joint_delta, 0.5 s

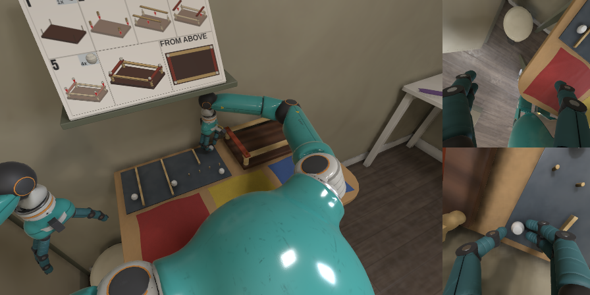R joints 96 59 -59 89 -97 94 120, 574 -200 33, 2 0 -100, -36 93 -1, 31, tips 0 -24 145, 12 24 147, -12 23 147. L joints 105 114 -54 134 -61 94 -20, 332 330 184, 0 -1 -100, 34 -94 1, 126, tips 0 75 145, 12 -74 147, -12 -74 147. Torso joints 378. Base. Camera -74 147 719, 61 -38 -69, -55 -84 -3

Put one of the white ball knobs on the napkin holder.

R491497497498493490499495t500504500i500496500m500496500 B500500500
